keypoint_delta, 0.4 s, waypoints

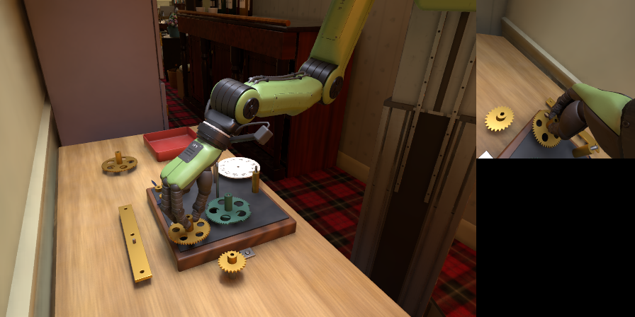R -84 348 462, -4 100 -3, -79 -5 -61, 5, tips 16 37 124, 24 57 125, 6 56 125, -10 43 56. Base. Camera 430, 0 44 90, 100 -1 0

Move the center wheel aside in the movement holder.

R501500500502501503495500498t500498500i500502500m500502500r500500500 B500500500
